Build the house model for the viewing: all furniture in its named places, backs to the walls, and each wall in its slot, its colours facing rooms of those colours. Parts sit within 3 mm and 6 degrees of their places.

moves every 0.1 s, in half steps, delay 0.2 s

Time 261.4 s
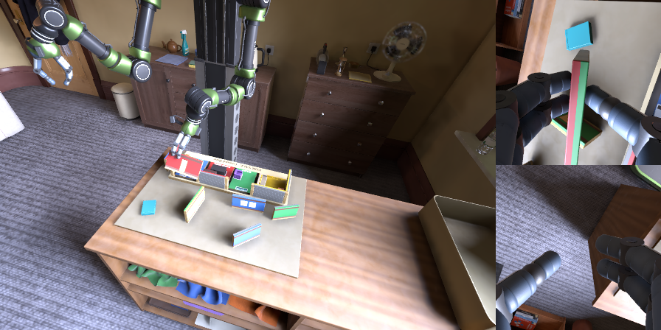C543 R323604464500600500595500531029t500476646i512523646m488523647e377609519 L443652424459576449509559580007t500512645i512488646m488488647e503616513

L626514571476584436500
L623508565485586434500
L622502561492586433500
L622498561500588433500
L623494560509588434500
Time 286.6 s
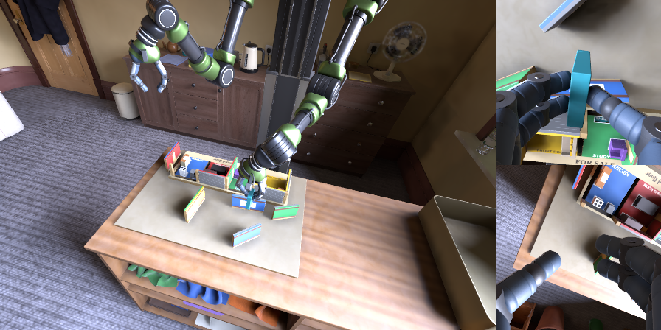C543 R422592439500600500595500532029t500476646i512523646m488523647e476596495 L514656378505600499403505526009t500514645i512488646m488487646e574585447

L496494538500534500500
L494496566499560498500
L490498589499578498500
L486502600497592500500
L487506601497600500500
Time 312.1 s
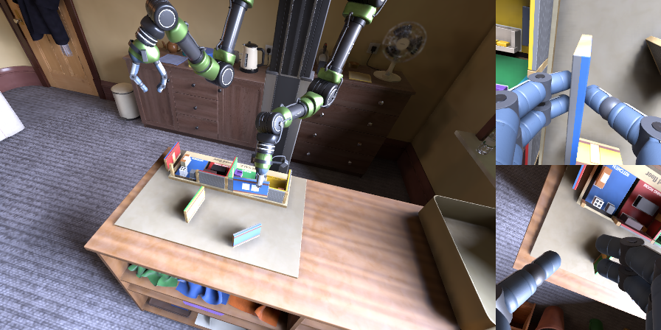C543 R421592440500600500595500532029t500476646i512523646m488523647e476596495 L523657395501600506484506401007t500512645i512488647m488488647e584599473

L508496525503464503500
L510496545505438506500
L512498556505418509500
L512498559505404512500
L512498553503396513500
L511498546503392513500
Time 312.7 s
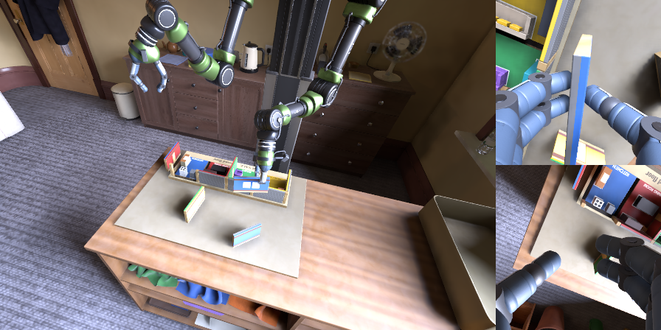C543 R421592440500600500595500532029t500476646i512523646m488523647e476596495 L524657399497600507505508400007t500512645i512488647m488488647e585600475

L510498542502390514500
L509498550499392514500
L510498560498396513500
L510498560496410511500
L509498550497428508500
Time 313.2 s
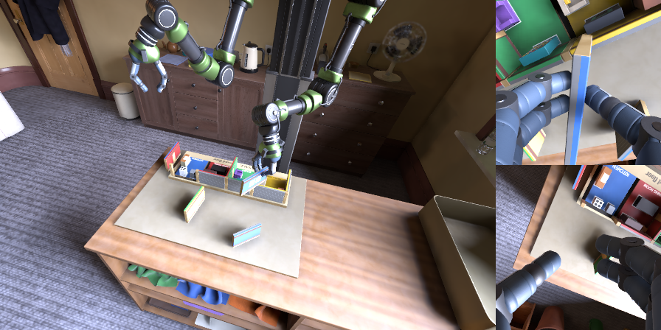C543 R421592440500600500595500532029t500476646i512523646m488523647e476596495 L525657410482598501574514434007t500512645i512488647m488488647e586601479

L509498532498454504500
L506498516
hold
hold
hold
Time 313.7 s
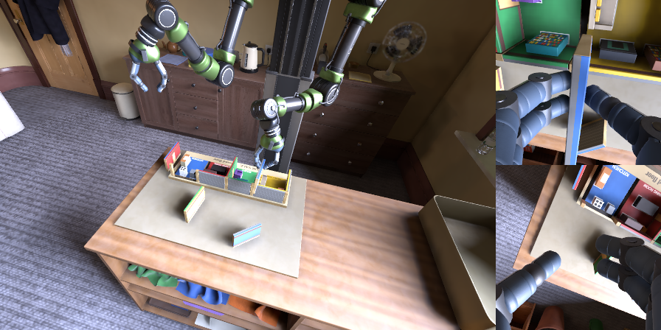C543 R422592440500600500595500532029t500476646i512523646m488523647e475596495 L526657419479597490595517475007t500512645i512488647m488488647e589602483

hold
B500498500
L501498502498500501500i500509496m500509495 B499493500
L501498502 B497485500
B495476500
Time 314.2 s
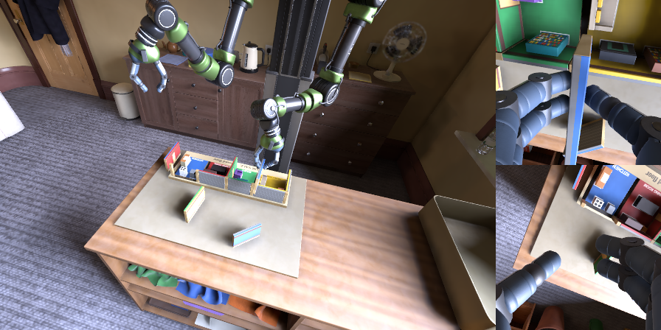C543 R421592440500600500595500532029t500476646i512523646m488523647e475596495 L526657419480597490595518475007t500512645i512488647m488488647e589602483

B494467500
B493460500
B492453499
B491448499
B490444499
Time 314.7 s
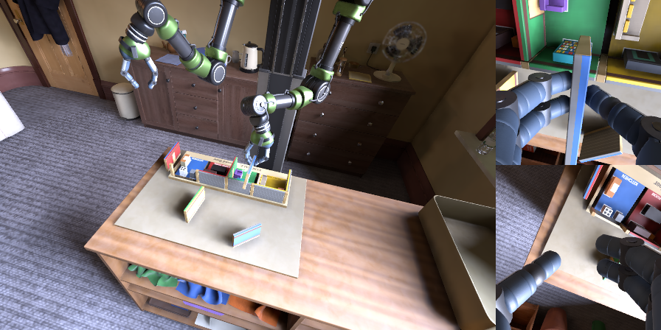C543 R410592445500600500595500532029t500476646i512523646m488523647e463596501 L515657425479597490595518475007t500512645i512488646m488488646e577602489

B489440500
B488437500
B488436500
B488436499
B488436499
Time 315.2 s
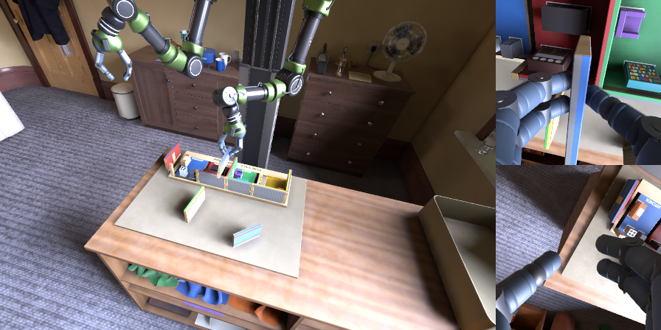C543 R382592459500600500595500532029t500476646i512523646m488523647e436596514 L487657438479597490595518475007t500512645i512488646m488488646e550602502

B489438499
B490441499
B490446499
B491451500
B492457500
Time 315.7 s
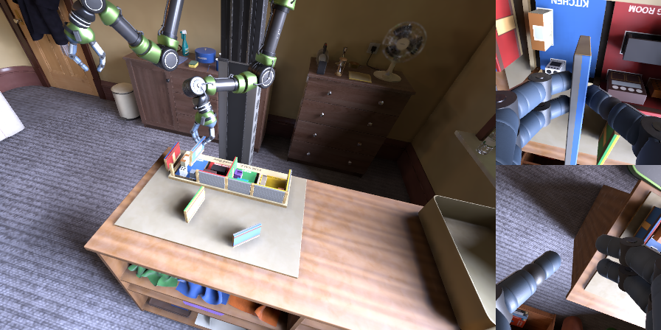C543 R351592474500600500595500531029t500476646i512523646m488523647e406596529 L456657453479597490595518475007t500512645i512488646m488488646e520602516

B494463500
B495471500
B496479500
B497487500
hold
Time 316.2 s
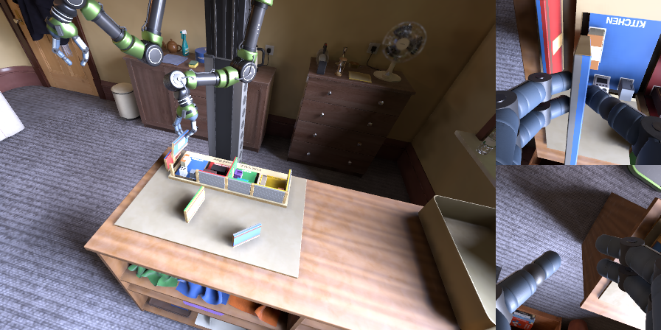C543 R332592484500600500595500531029t500476646i512523646m488523647e387596539 L437657462479597490595518475007t500512645i512488646m488488646e500602526

hold
hold
hold
hold
hold
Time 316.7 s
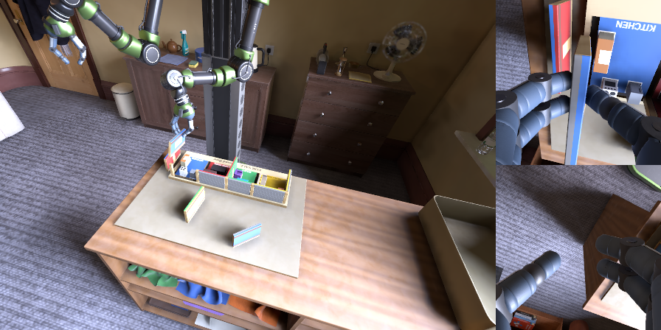C543 R330592485500600500595500531029t500476646i512523646m488523647e384596540 L435657464479597490595518475007t500512645i512488646m488488646e497602528

hold
hold
hold
hold
L501518502506500492500
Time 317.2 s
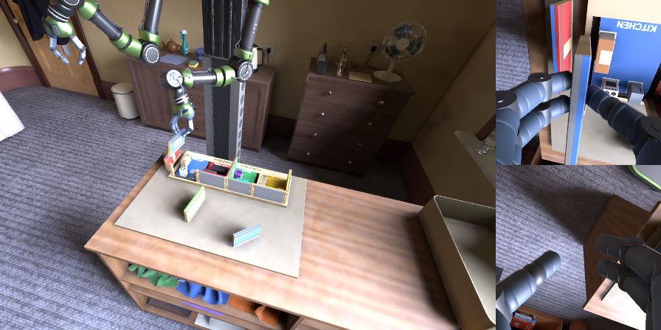C543 R329592485500600500595500531029t500476646i512523646m488523647e384596540 L434657464479597490595518475007t500512645i512488646m488488646e497602528

L497540503511500485500m500509497
L494574502514500483500
L496596501511500485500
L498598501508500491500
L500580500505500493500
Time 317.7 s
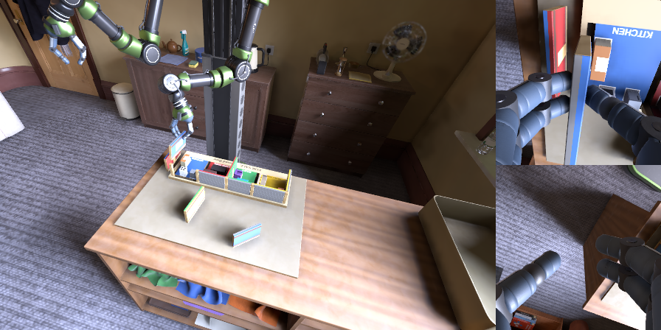C543 R330592485500600500595500531029t500476646i512523646m488523647e384596540 L434662464485599494596513475007t500512645i512488646m488488646e493601525

L501550502
hold
hold
hold
hold
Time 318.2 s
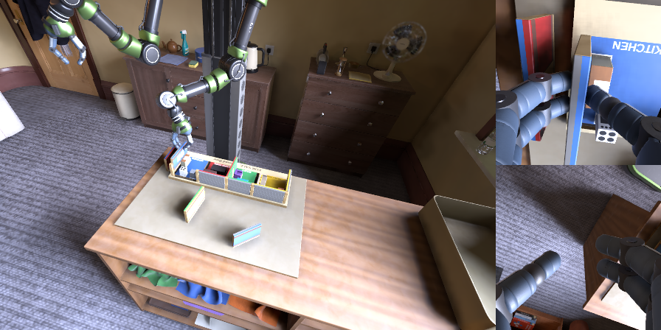C543 R329592485500600500595500531029t500476646i512523646m488523647e384596540 L433677464490600498597509476007t500512645i512488646m488488646e488599521

L500504497500498500500
L498508494500498497500
L498512491
L499512496
L502512499
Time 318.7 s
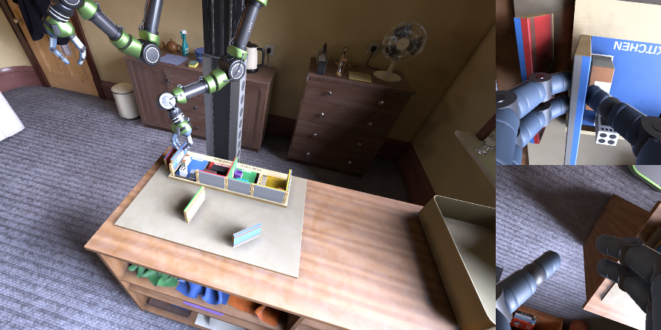C543 R329592485500600500595500531029t500476646i512523646m488523647e384596540 L433678463491600498597508477007t500512645i512488646m488488646e487599520

L501510502500500500500
L501512502
L501512502
L503510500
hold
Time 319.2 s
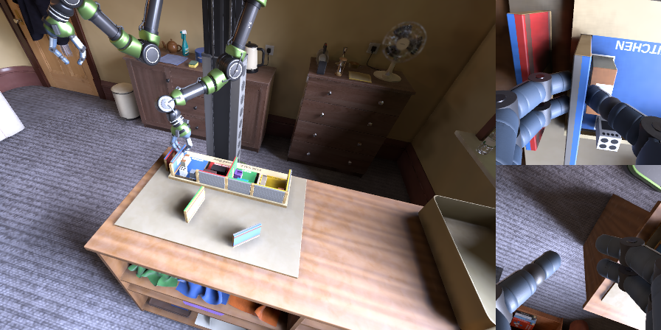C543 R329592485500600500595500531029t500476646i512523646m488523647e384596540 L433681463492600499597508477007t500512645i512488646m488488646e485598519

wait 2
Lt500493497i500507497m500507497
Lt500498499i500502499m500502499
Lt500501500i500499500m500499500
Lt500502500i500498500m500498500
Lt500503500i500497500m500497500
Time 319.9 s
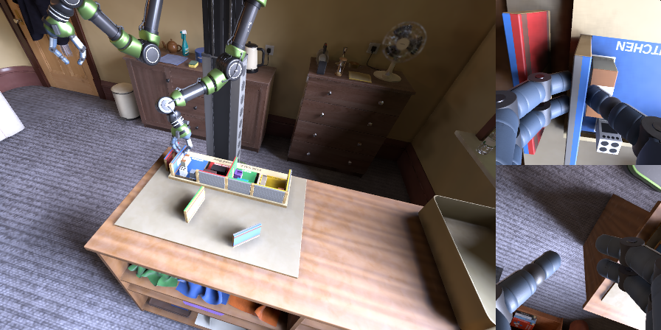C543 R329592485500600500595500531029t500476646i512523646m488523647e384596540 L433682463492600498597508477009t500513645i512487646m488487646e485597518

Lt500504500i500496500m500496500
hold
Lt500503500
L501494502
L501476502i500499500
L500450506
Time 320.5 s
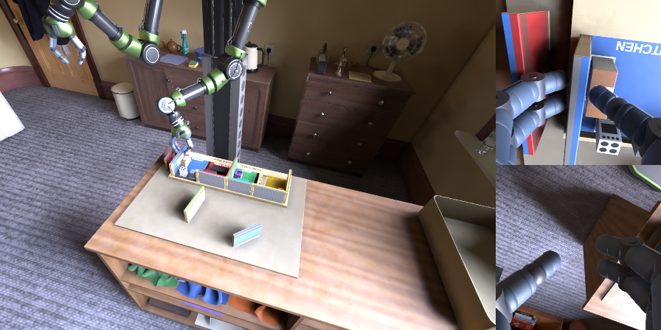C543 R329592485500600500595500531029t500476646i512523646m488523647e384596540 L433682463492600498597508477018t500518645i512483646m488483647e485597518

L492422518490500501500
L479406537477498504500
L463432564461496507500
L452470582450496509500
L457514572456496507500
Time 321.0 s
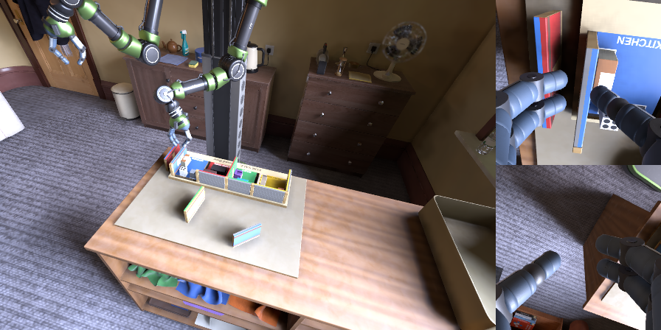C543 R329592485500600500595500531029t500476646i512523646m488523647e384596540 L430670465491599492597507477020t500519645i512482646m488483647e488599522

L471536549468498506500
L486536523
hold
L501508502498500501500
hold
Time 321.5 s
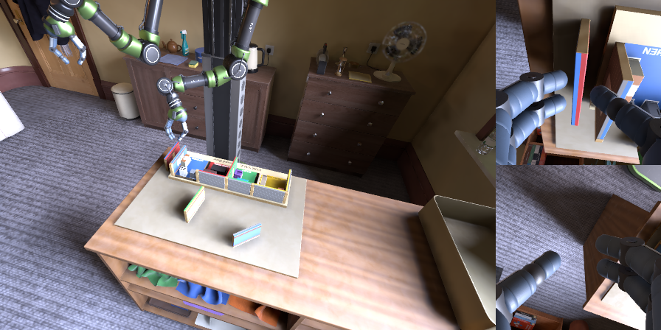C543 R329592485500600500595500531029t500476646i512523646m488523647e384596540 L423673476487594468597505477020t500519645i512482646m488483647e491601531

hold
hold
hold
L501522502
L500544500
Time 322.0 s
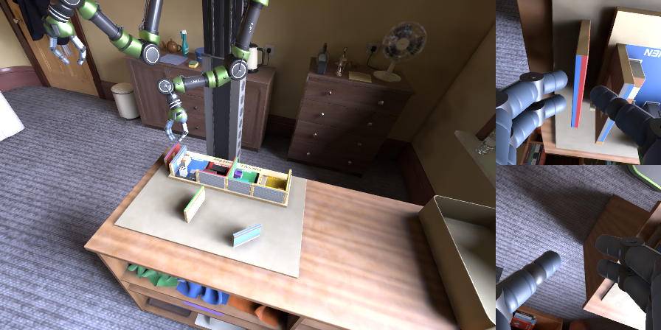C543 R329592485500600500595500531029t500476646i512523646m488523647e384596540 L423673476487594468597506477020t500519645i512482646m488483647e491601531

L500558500
L501556502
L503540503
hold
hold
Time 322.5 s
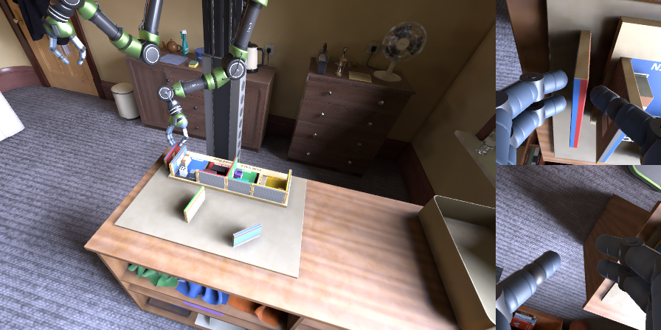C543 R329592485500600500595500531029t500476646i512523646m488523647e384596540 L423682476487594468597505477020t500519645i512482646m488483647e489601530

Lt500496500i500504500m500504500
L503500500t500495500i500505500m500505500
Lm500505500
Lt500495500i500505500m500505500
Lt500495500i500505500m500505500
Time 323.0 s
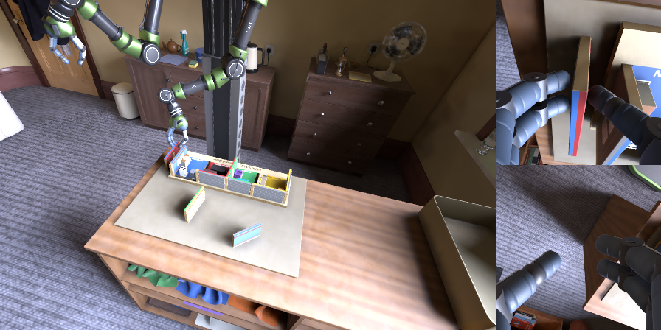C543 R329592485500600500595500531029t500476646i512523646m488523647e384596540 L423684476487594468597506477013t500515645i512486646m488486647e488600529

Lt500501500i500502500m500501500
Lt500496498i500503498m500503498
Lt500492496i500505497m500506497
L503496500t500488495i500507497m500508497
L503488500
L503476500t500490496m500508497
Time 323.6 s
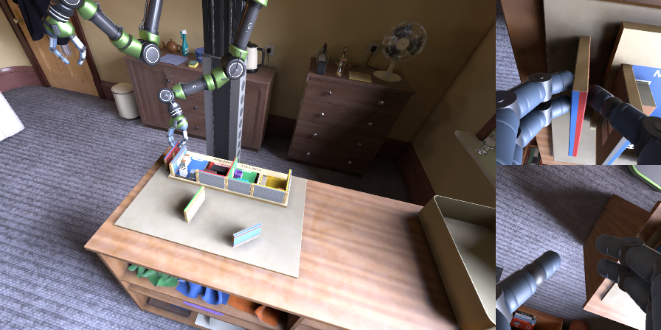C543 R329592485500600500595500531029t500476646i512523646m488523647e384596540 L423684476487594468597506477009t500514645i512488646m488488646e488600529

L503466503
L501460502
L501468502
hold
hold
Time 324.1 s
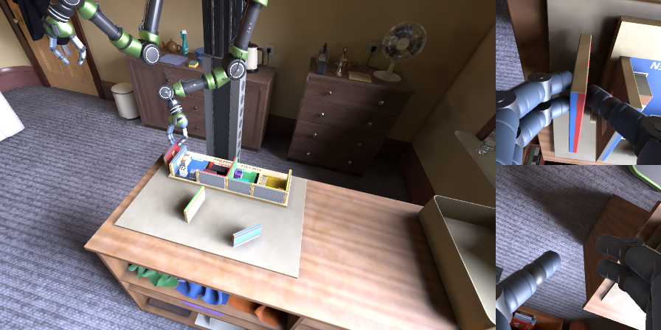C543 R329592485500600500595500531029t500476646i512523646m488523647e384596540 L423679476487594468597506477008t500513645i512488646m488488647e490601530

hold
hold
L505474503498500504500
L508448503497500505500
L511412504495500510500
L521390500494500511500
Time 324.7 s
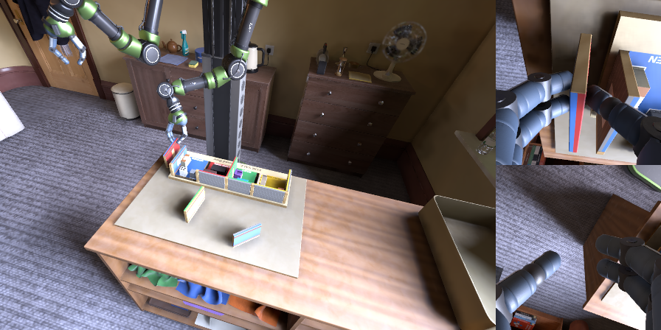C543 R329592485500600500595500531029t500476646i512523646m488523647e384596540 L423677476487594468597506477008t500513645i512488646m488488647e490601530

L553390491495500510500
L590404475495502507500
L622430460497502500500
L638456451498504494500
L645480448499504493500
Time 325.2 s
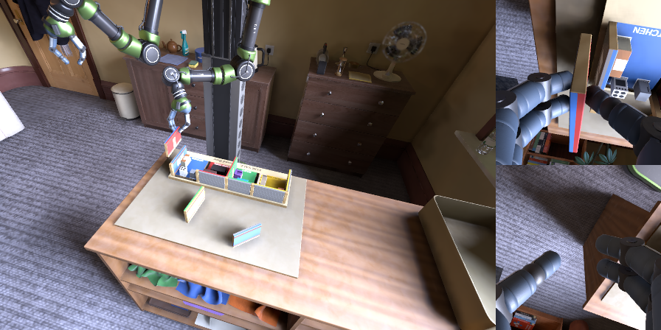C543 R329592485500600500595500531029t500476646i512523646m488523647e384596540 L429658474481592465597511477008t500513645i512488646m488488647e502603535

L645502450499504493500
L629538456
L604574468497502497500
L567604479
L535616491
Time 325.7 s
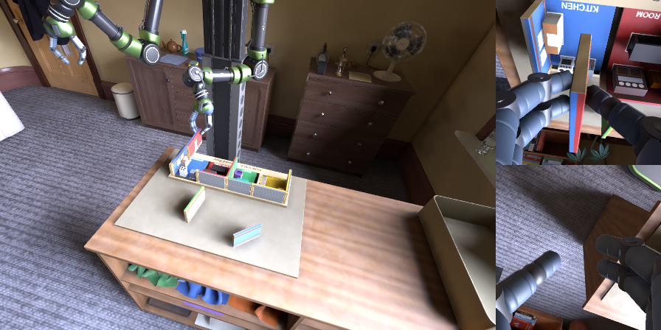C543 R330592485500600500595500531029t500476646i512523646m488523647e384596540 L457654464483592466596508474008t500513645i512488646m488488647e517604543

L513604499
L504582502
L501548502
L501524502
hold
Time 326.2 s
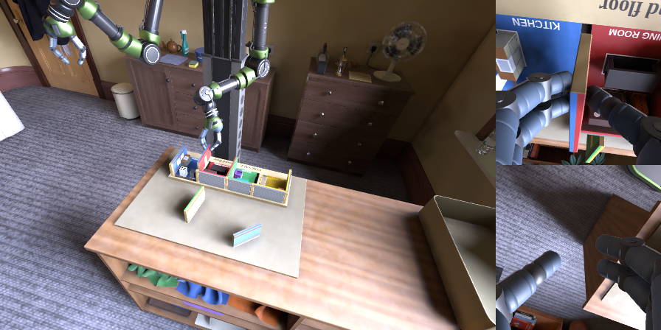C543 R330592485500600500595500531029t500476646i512523646m488523647e384596540 L466674461483592465596507473008t500513645i512488646m488488647e518604545

hold
hold
hold
L499504498
L498510494501500502500
L498512494
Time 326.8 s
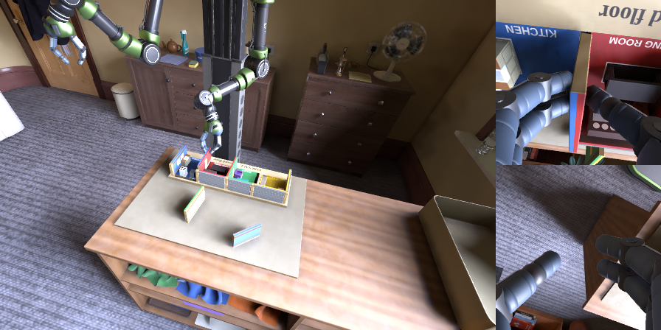C543 R330592485500600500595500531029t500476646i512523646m488523647e384596540 L466677461483592465596507473008t500513645i512488646m488488647e518604545

L499512496
L502510499
L503510500
L501512502
L501514502
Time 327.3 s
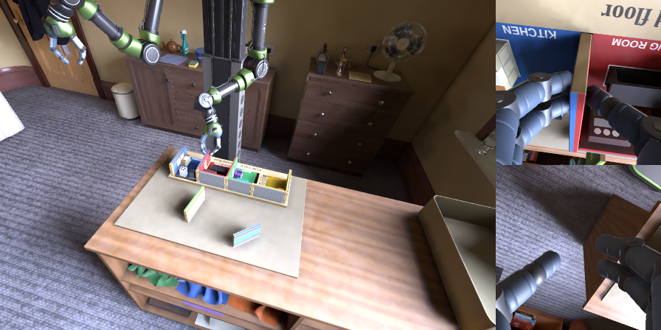C543 R330592485500600500595500531029t500476646i512523646m488523647e384596540 L465680460483592466596508473008t500513645i512488646m488488647e516604544

hold
L501506502t500491497m500509496
hold
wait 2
Lt500496498i500504498m500505498
Lt500500499i500501500m500501500
